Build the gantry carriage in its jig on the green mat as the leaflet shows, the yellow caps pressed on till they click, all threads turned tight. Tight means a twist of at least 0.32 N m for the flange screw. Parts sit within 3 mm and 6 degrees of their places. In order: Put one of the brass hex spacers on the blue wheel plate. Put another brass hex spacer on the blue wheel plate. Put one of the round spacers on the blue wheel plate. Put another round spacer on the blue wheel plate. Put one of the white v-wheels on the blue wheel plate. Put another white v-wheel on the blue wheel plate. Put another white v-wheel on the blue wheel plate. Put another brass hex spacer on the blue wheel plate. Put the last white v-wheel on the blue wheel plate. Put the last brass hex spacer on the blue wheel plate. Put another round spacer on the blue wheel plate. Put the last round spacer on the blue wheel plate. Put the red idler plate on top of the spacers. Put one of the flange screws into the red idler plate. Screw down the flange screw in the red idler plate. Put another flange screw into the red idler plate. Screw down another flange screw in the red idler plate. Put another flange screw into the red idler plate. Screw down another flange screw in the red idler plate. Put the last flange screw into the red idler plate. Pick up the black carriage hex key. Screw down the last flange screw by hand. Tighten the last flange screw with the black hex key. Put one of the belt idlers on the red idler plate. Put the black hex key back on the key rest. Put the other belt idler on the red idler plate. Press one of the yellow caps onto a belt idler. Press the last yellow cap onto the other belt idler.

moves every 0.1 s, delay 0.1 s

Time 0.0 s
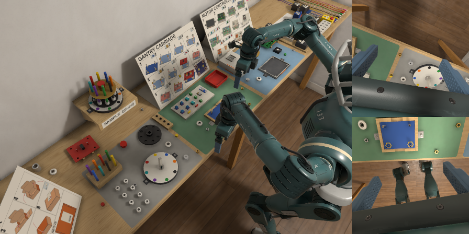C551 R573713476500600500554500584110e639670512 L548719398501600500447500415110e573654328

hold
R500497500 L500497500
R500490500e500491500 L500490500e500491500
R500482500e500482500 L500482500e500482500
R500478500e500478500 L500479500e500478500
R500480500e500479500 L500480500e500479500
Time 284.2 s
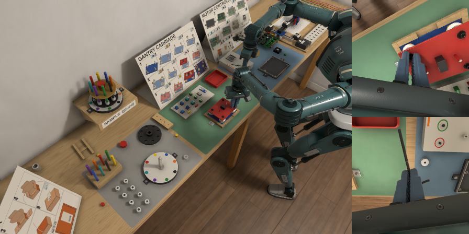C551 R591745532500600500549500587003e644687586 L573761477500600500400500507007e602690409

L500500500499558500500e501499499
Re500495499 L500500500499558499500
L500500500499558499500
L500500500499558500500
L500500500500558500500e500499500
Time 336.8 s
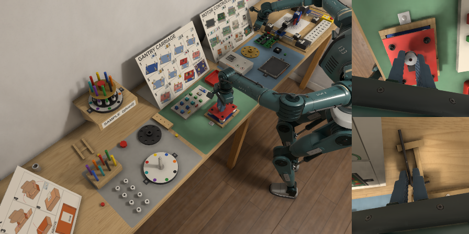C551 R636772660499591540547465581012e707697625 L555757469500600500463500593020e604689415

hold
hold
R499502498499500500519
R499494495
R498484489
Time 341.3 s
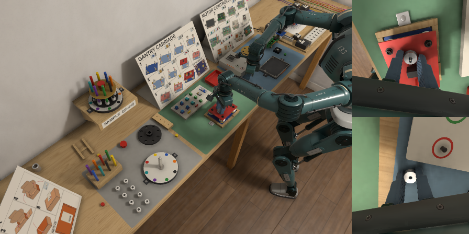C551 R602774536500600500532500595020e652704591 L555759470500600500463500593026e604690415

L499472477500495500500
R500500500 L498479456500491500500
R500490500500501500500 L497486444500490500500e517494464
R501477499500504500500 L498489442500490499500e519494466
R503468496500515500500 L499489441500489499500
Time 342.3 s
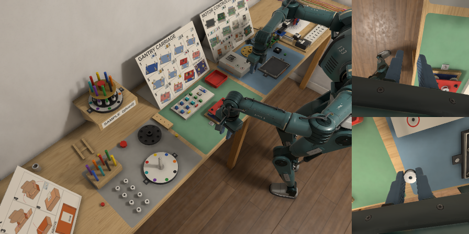C551 R605750531500600500579500561020e651693591 L553742414500600500432500574026e623686386

R502487496500514500500 L498490441500489500500e513495488
R500496499 L498490443499489500500e508498492
R500500500500501500500 L498491448499490500500
L499493457500492500500
L499494469500495500500
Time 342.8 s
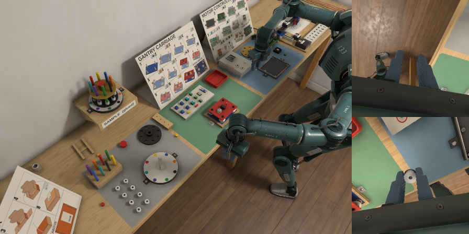C551 R605747530500600500587500550020e650691591 L553737386500600501420500561026e627685382

L499496481499497500500
L499498491499498500500
hold
hold
hold
hold
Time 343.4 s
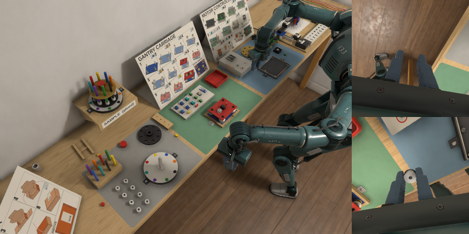C551 R605747530500600500587500550020e650692591 L552735379500600500418500557026e627685382

hold
B500501499
B500503498
B500506496
B500508495
B500509493
B500511492
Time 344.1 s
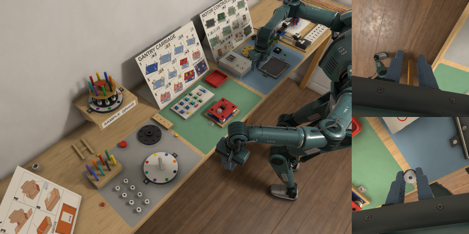C551 R605747529500600500587500549020e651692589 L550735378500600500419500558026e624685380

B500513490
B500515489
B501518487
B501520486
B500521485
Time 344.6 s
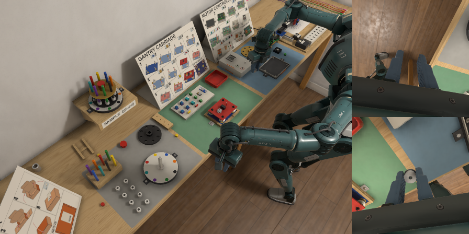C551 R604747526500600500589500545020e652692583 L542735377500600500421500562026e616685375

B500522483
B501524482
B501526481
B501528480
B500529478
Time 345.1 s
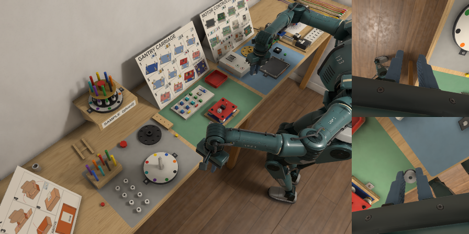C551 R602747520500600500592500539020e654692574 L530735377500600500426500567026e603685369

B500530477
B501532477
B501533476
B501534475
B501535474
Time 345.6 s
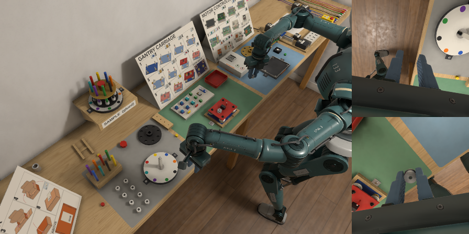C551 R598747513500600500595500530020e655692562 L514735377500600500432500573026e586685363

B501536473
B501537473
B501538472
B501538472
B501539472
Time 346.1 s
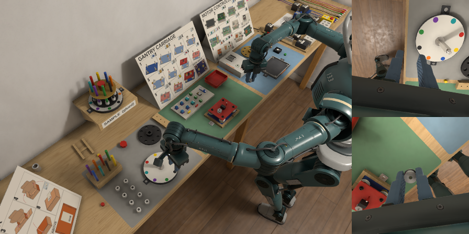C551 R594747506500600500598500520020e655692548 L495735379500600500440500580026e565685358

B502539471
B502539471
B501539471
B501540471
B501539471
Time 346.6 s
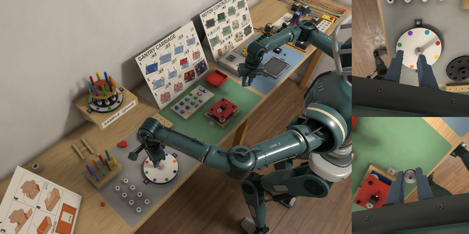C551 R588747498500600500600500509020e654692533 L476735383500600500450500586026e542685354

B501539471
B501539471
B501539471
B501538472
B501537473
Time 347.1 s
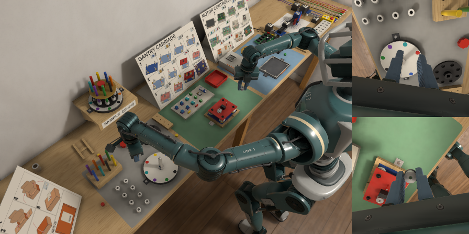C551 R582747492500600500600500499020e652692521 L459735389500600500459500591026e524685354

B502537473
B501536473
B501535474
B501534475
B501533476
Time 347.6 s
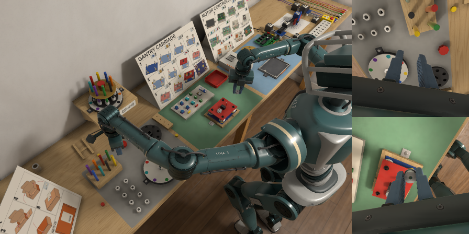C551 R574747486500600500599500487020e646692506 L440735398500600500469500595026e499685355

B501531477
B501530478
B500529479
B500527480
B501526481
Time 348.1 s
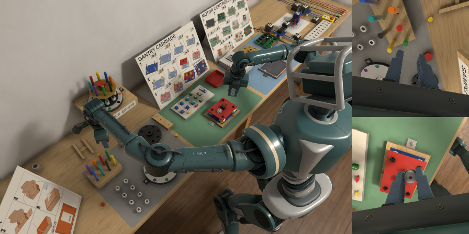C551 R569747482500600500598500479020e643692498 L428735405500600500477500597026e485685357

B501524482
B500522483
B500520485
B500519486
B501517488
